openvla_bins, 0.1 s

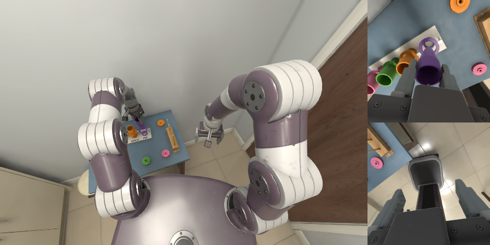R 114 85 694, 0 56 83, 100 7 -5, 94. L -283 -14 900, 0 57 82, 90 36 -25, 43. Base. Camera 913, 0 -56 -83

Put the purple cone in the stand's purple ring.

128 128 128 128 128 128 255 128 128 128 128 128 128 104 128 128 128
